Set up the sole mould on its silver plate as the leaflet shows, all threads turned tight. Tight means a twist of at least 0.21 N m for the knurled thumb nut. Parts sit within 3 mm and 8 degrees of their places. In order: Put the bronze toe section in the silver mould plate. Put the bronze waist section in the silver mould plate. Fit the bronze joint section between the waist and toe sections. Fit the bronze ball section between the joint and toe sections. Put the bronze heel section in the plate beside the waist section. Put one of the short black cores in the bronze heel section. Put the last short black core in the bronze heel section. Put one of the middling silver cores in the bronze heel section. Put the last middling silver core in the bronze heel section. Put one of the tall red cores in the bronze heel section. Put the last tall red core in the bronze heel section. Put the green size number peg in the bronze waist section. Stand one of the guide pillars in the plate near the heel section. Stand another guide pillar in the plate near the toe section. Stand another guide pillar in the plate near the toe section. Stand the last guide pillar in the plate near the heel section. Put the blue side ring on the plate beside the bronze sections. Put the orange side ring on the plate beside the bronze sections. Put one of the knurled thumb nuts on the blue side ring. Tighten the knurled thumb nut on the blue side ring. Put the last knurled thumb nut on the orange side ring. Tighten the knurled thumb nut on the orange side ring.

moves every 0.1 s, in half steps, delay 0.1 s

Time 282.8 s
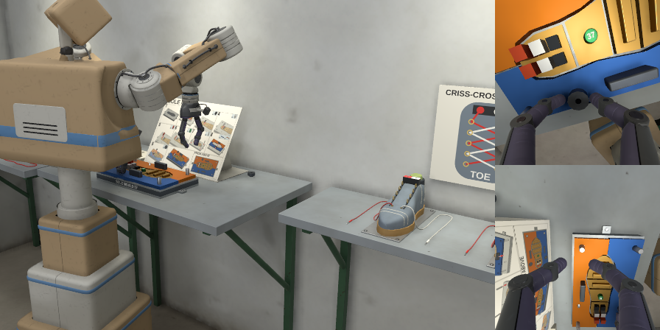C516 R450608697500600500438500422030t500477646i500524646e481519658 L384633701500600499573500432033t500525646i500475646e345534725

L498498498500388498500
L498498498500390498500
L498498498500388500500
L498498498500390500500
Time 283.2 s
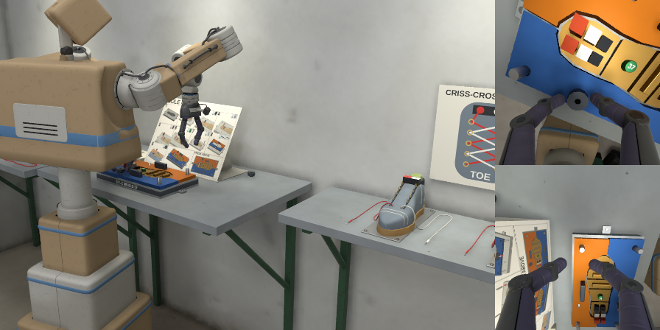C516 R450608697500600500438500422030t500477646i500524646e481519658 L384633701500600500600500506034t500526646i500475646e344539727

L498498498500390500500e500508502
L496498498502386500500e502496498
L498498498502388500500
L496498498500388498500e500496498
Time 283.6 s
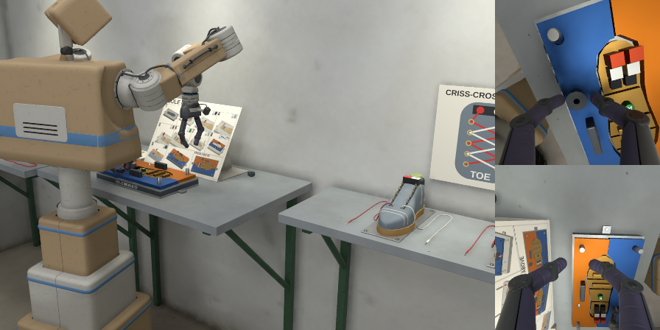C516 R450608697500600500438500422030t500477646i500524646e481519658 L384633701500600500572500569034t500526646i500475646e344540727

L498496500500388498500
L496498498500388500500e502496498
L498498498500388500500e502502500
L498498498500396498500
